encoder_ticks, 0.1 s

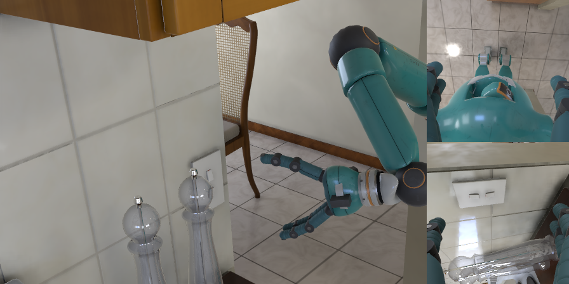R joints 143 50 -125 106 -113 111 136, 561 -311 1118, 40 -89 -22, -9 20 -98, 126, tips 0 -75 145, 12 74 147, -12 74 147. L joints 154 45 -76 94 -42 100 -1, 304 -17 1233, 0 0 -100, 0 -100 0, 126, tips 0 75 145, 12 -74 147, -12 -74 147. Torso joints 432. Camera 1230 260 1624, -62 -67 -41, -71 70 -8
3674,2614,627,3250,757,3312,3590,126,0,-75,145,12,74,147,-12,74,147,3804,2563,1180,3118,1568,3189,2034,126,0,75,145,12,-74,147,-12,-74,147,432

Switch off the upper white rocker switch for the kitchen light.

3690,2599,612,3251,781,3304,3601,126,0,-75,145,12,74,147,-12,74,147,3804,2563,1180,3118,1569,3189,2034,126,0,75,145,12,-74,147,-12,-74,147,431
